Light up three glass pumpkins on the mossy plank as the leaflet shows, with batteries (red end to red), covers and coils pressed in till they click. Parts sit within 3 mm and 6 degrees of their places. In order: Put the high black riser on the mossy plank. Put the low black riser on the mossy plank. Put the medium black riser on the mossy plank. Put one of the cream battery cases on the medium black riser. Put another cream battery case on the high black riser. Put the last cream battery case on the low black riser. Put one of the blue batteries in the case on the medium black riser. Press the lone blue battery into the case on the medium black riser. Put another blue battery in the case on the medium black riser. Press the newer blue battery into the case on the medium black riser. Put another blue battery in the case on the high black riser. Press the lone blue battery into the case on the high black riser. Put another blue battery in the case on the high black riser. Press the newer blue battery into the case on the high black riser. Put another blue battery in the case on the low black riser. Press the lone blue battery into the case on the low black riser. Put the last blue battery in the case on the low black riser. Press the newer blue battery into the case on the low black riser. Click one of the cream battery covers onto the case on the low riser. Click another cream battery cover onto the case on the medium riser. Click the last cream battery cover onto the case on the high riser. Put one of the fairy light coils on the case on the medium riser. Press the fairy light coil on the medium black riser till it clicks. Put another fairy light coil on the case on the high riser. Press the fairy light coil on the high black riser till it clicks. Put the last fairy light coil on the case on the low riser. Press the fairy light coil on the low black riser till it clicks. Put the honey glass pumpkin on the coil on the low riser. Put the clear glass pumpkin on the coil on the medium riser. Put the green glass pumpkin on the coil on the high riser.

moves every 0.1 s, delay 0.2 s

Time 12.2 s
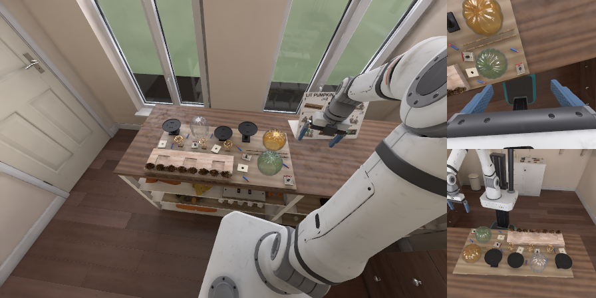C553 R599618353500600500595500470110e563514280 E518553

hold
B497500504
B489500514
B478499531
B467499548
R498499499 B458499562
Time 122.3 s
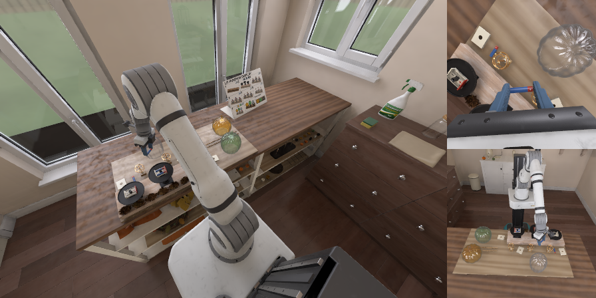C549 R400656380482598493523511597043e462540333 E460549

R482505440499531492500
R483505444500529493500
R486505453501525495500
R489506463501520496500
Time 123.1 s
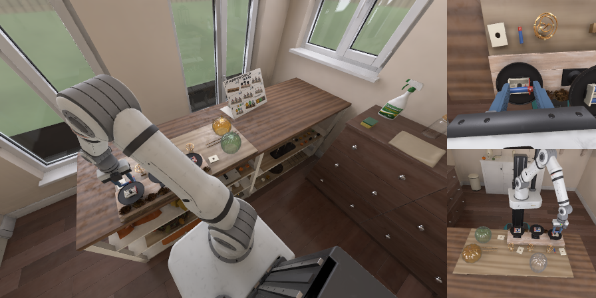C549 R388662338499600500583500555043e449538311 E460549

R500508500
hold
hold
R501502501
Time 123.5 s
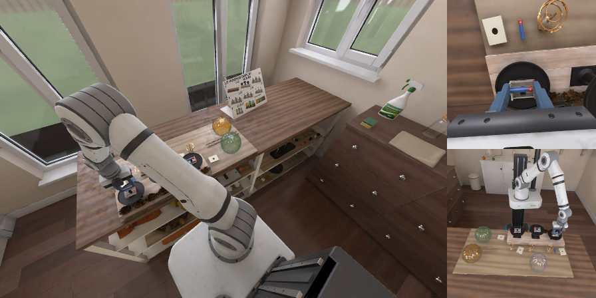C549 R388669336500600500585500553043e446541312 E460549

R501504501501501500500
R501506500
R500505500
R500503500
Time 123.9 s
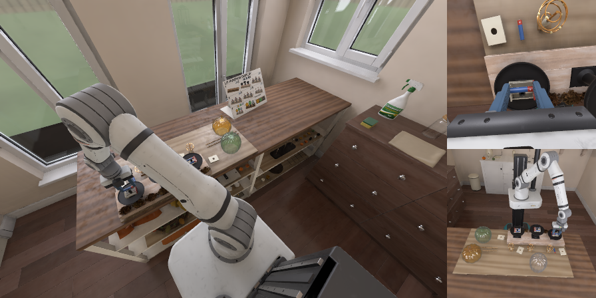C549 R388670337500600500585500552043e445542312 E460549

hold
hold
R500500500500500500510
R500500500500500500507
hold
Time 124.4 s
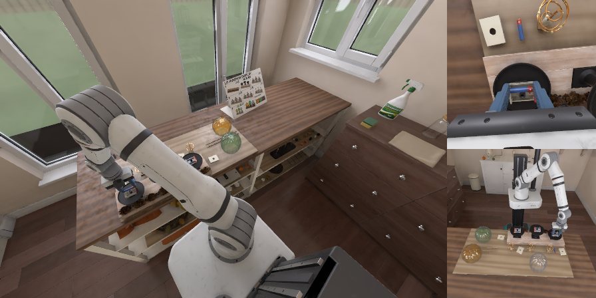C549 R388671337500600500585500552043e444542312 E460549

hold
hold
hold
hold
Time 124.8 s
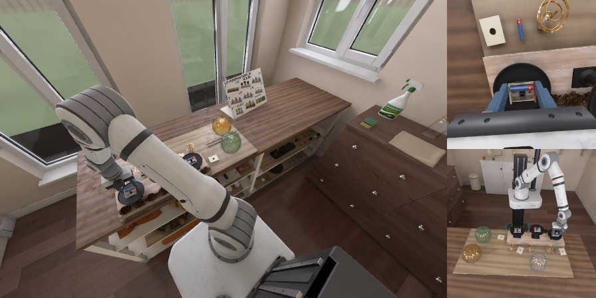C549 R388671337500600500585500552050e444542312 E460549

hold
R502496498
R503493496500500500470
R502494497
hold
R500500500
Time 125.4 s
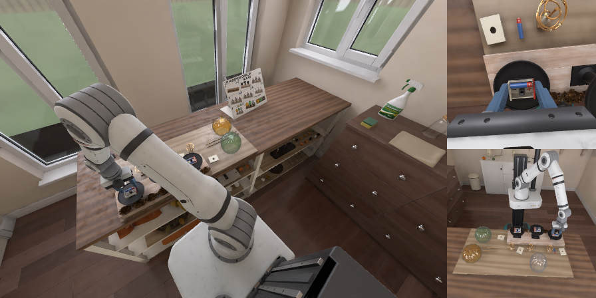C549 R388670336500600501585500552046e445541312 E460549

hold
hold
hold
R500502500
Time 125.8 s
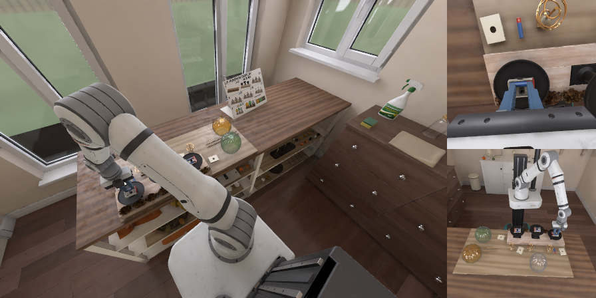C549 R389669336500600500585500552020e446541311 E460549

R500504500
R500506500
R499506500
R500505500
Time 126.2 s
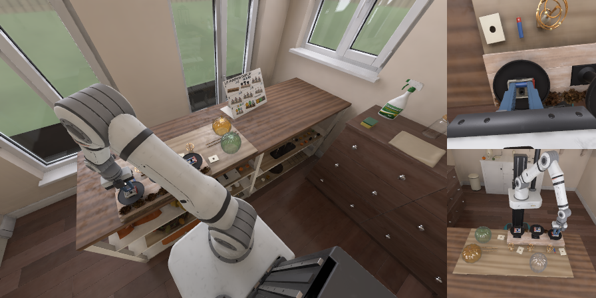C549 R389671336500600500585500552020e445541311 E460549

R500506500
hold
hold
hold
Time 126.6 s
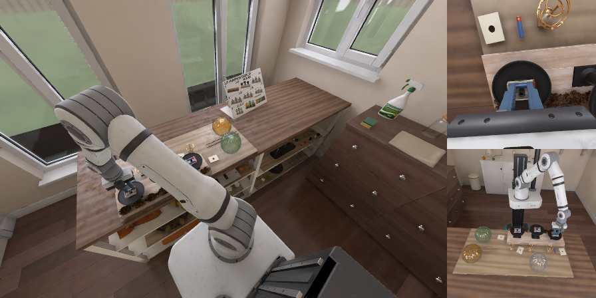C549 R388672336500600500585500552020e444542312 E460549

R500493500
R500485500500498500503
R498481503500492500500
R496485507501485499507
R492493513501476498500
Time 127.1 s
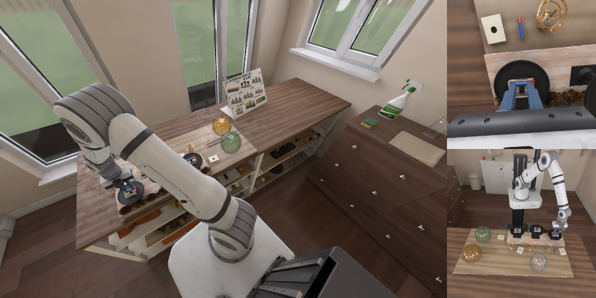C549 R388668336500600500584500554020e446541311 E460549

R490499518502468496507
R488503522502459495500
R486504524501453494507
R485505525500451493500
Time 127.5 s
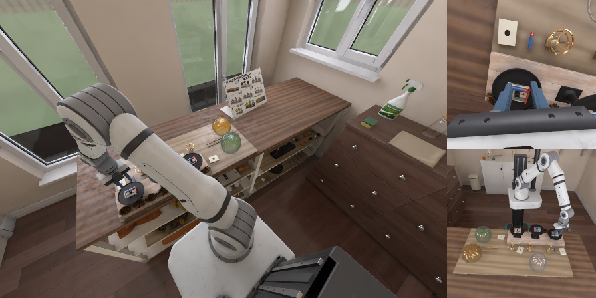C549 R385666342503600503557496582034e445542312 E460549

R485504526500451493506
R486504524499454493500
R488505522499458494504
R490513519499464494500
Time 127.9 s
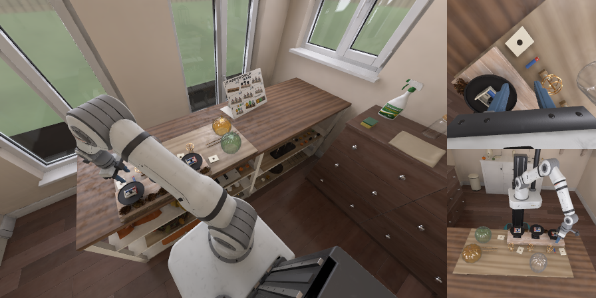C549 R379668352510599507489494599047e440550317 E460549

R492521515499471495500
R495530509499482497500
R497533504500492499500
R499528501
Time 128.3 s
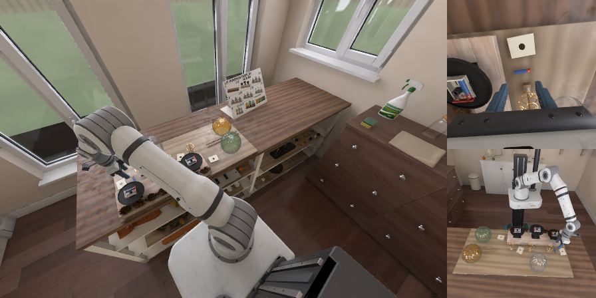C549 R375674360514599510444499583051e435559321 E460549

R499518500
R500508500500500500500
hold
hold
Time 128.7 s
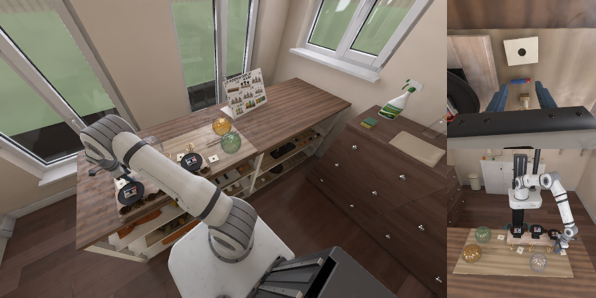C549 R374685360514598511441500581051e431567323 E460549

hold
R502507500
R503515501
R503517502
R502512502
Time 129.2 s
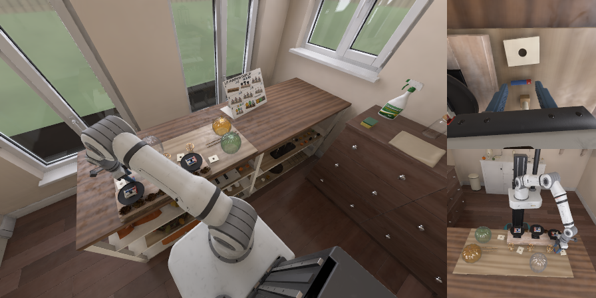C549 R375687360514598510441500581051e430568323 E460549

R502506500
hold
hold
R499499500500500501481
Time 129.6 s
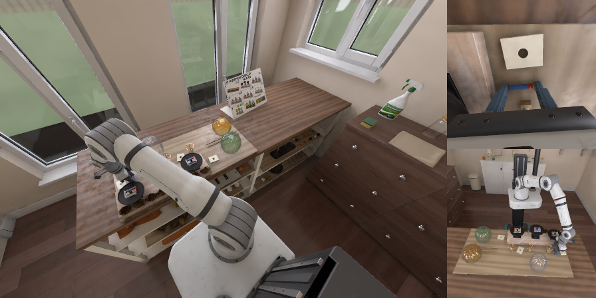C549 R375691361514598510441500581051e429571324 E460549

hold
R500500500500500500500
hold
hold
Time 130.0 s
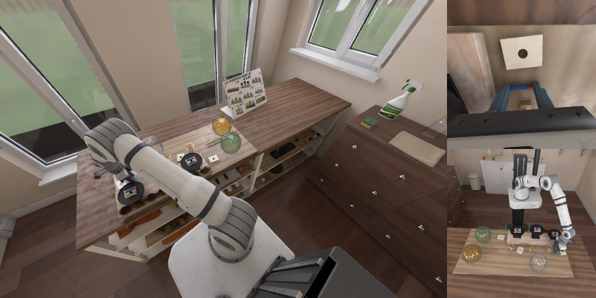C549 R375691361513599510441499581044e430571324 E460549

hold
R499488499
R498475498
R498462498
R500457497500502500500
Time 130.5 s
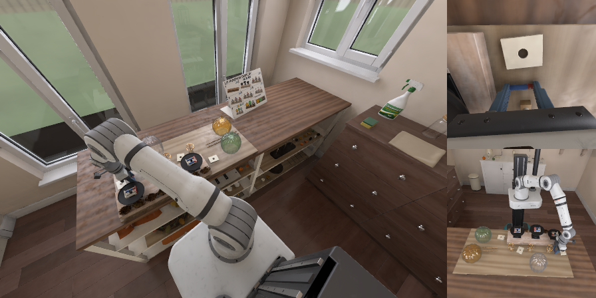C549 R375690360514599510441500581043e430570324 E460549

R503460493500509501500
R507467488501519503500
R512479481502530505500
R515488475502539507500
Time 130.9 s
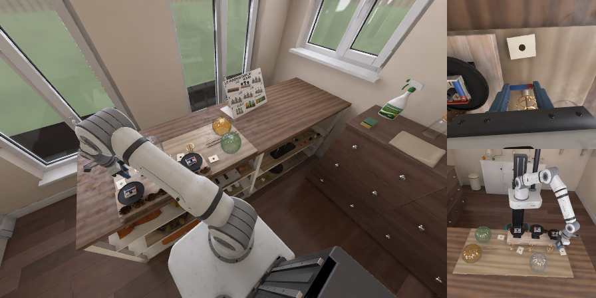C549 R375674359513599510445499584043e434559321 E460549

R518492470501546508500
R519491467500551508500
R520490465499553507500
R519491466499552506500
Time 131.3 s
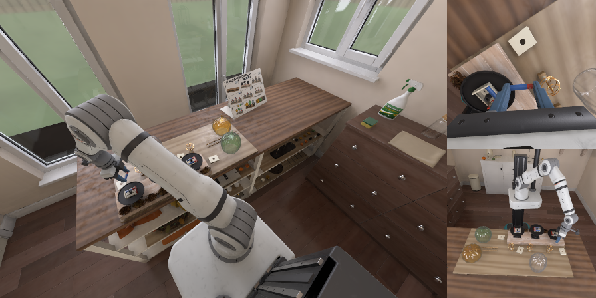C549 R381667349508599507496493600043e441548316 E460549

R517492471498547505500
R514494476498539504500
R510502482498529503500
R507511487498519502500
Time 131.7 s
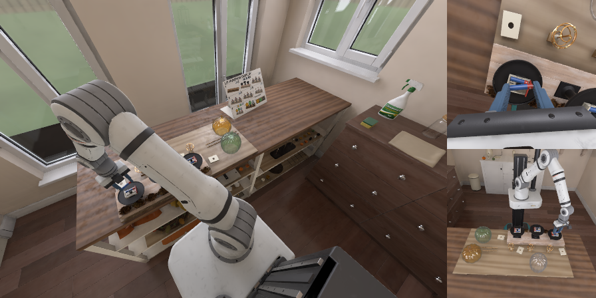C549 R389663336502600503565497576043e448538310 E460549

R503516494499510501500
R501516498
R500510500
hold
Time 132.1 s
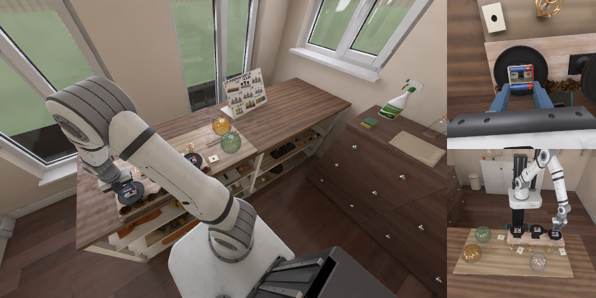C549 R392666330500600500585500553043e449537308 E460549

R500500500
hold
hold
R500501500
R500503501
